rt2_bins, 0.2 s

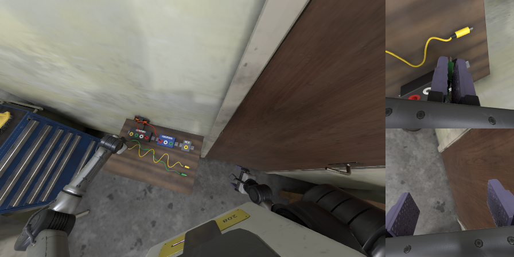R 116 -249 83, 48 9 -87, 72 -61 33, 94. L 525 315 95, 27 15 -95, 87 38 31, 10. Base. Camera 210 -20 856, 32 -12 -94, -36 -93 0

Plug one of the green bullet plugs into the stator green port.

0 128 128 128 128 128 128 0 132 118 131 104 124 144 255 128 128 128
